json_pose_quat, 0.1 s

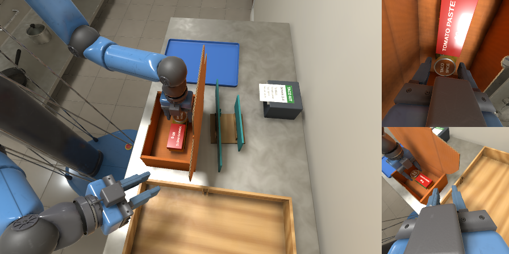R 488 -213 1036, 57 59 -57, 71 -70 -1, 32. L 503 57 901, 0 0 -100, -100 -1 0, 66. Base. Camera 617 -295 1511, -10 46 -88, 99 14 -4
{"right": {"position": [0.488, -0.213, 1.036], "rotation": [0.181, -0.819, -0.341, -0.425], "gripper": 0.032}, "left": {"position": [0.503, 0.057, 0.901], "rotation": [0.001, 0.709, -0.705, -0.002], "gripper": 0.066}, "base": [0.000, 0.000, 0.000]}

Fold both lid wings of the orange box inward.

{"left": {"position": [0.504, 0.057, 0.913], "rotation": [-0.001, 0.709, -0.705, 0.007]}}
